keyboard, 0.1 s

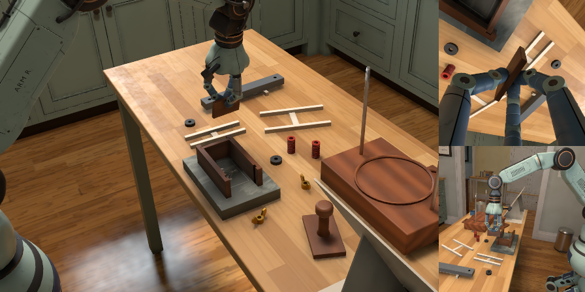R -37 631 1083, -12 99 10, -51 -14 85, 3, tips 0 -13 145, 6 5 144, -5 6 144. Base. Camera 779, -5 57 82, 100 8 0

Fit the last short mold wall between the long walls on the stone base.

> d2 r1 s11 k1 e11 j2 z6
